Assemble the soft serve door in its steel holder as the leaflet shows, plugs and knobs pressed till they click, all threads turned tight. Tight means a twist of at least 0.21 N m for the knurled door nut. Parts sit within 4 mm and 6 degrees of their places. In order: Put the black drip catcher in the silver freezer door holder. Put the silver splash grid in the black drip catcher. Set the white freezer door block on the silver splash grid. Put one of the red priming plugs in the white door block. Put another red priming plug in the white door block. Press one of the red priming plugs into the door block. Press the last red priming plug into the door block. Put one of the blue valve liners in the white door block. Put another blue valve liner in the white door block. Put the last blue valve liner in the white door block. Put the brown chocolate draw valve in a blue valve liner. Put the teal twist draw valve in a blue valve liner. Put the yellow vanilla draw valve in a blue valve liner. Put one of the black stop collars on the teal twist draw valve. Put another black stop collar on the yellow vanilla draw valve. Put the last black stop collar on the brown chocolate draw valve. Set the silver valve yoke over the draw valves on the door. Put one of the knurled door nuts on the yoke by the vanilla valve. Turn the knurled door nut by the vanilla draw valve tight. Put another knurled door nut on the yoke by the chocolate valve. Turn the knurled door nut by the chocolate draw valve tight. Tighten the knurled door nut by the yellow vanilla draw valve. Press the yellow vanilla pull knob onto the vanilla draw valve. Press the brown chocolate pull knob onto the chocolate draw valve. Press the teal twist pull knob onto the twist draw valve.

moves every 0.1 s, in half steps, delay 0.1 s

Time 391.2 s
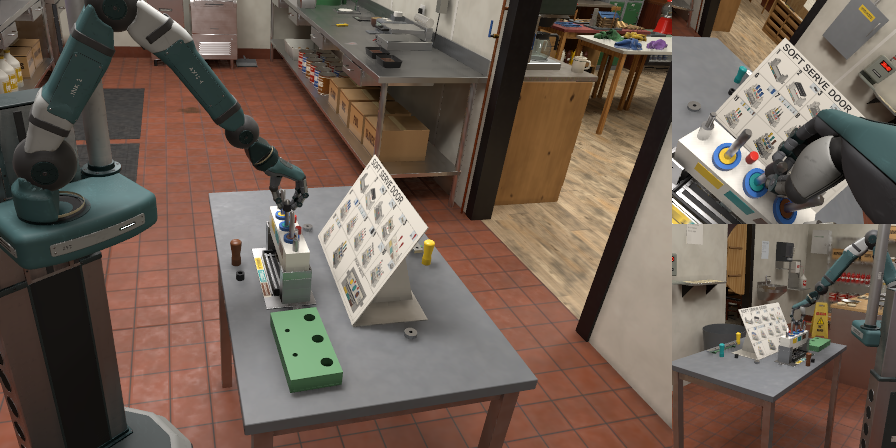C530 R479666568500600505595499532015t515530624i521561625m505559626e398550530

R500514500
R500514500
R500512500
R498512499
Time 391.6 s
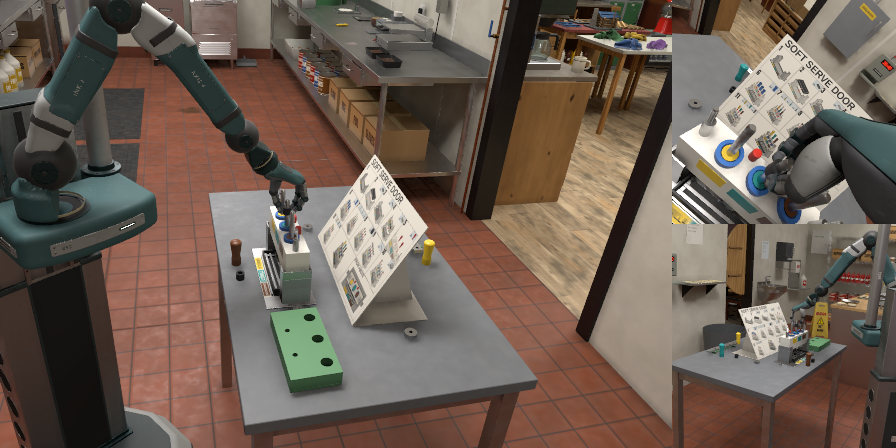C530 R479669568500600505595499532015t515530624i521561625m505559625e400551531

R498514499
R500514500
R500514500
R500514500
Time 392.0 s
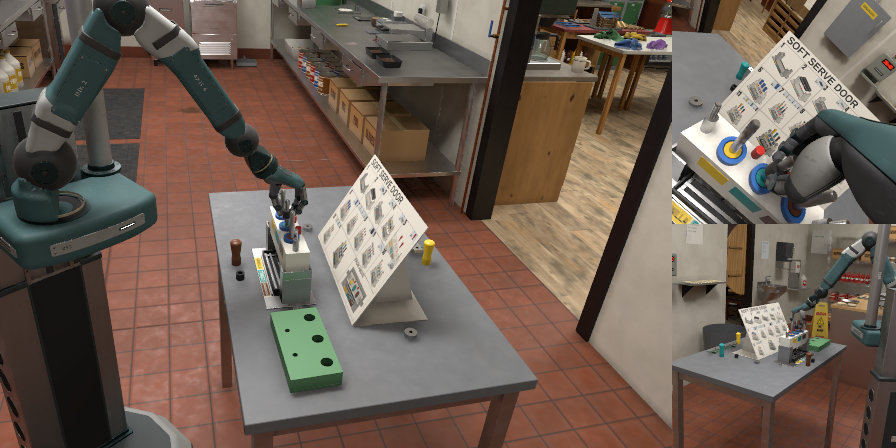C530 R479672568499600505595499532015t515530624i521561625m505559625e402552532

R498514499
R498512499
R500512500
R500514500
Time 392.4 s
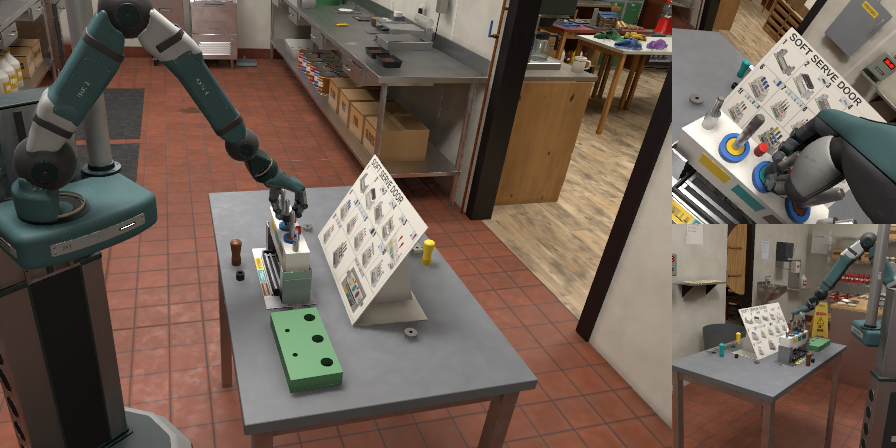C530 R479674568500600505595499532015t515530624i521561625m505559625e403553532

R500514500
R497514501
R497512501
R500510500
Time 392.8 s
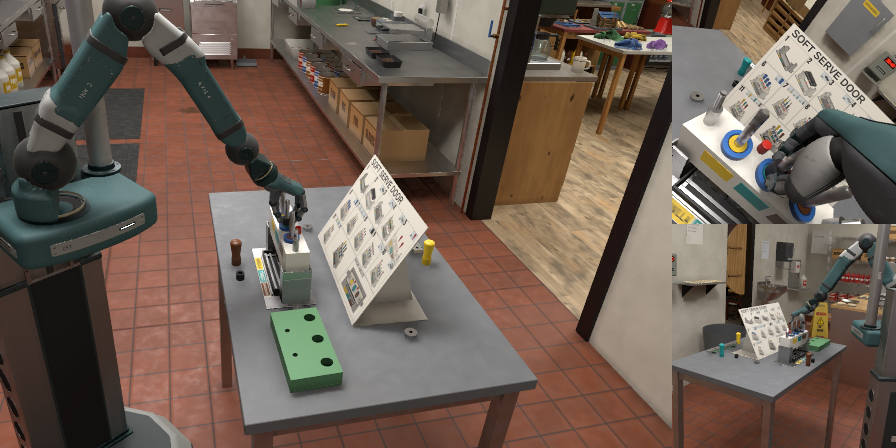C530 R479676568500600505595499532015t515530624i521561625m505559625e405554533

hold
R500502500t501509498i499494498
Rt501510498i499493498
hold
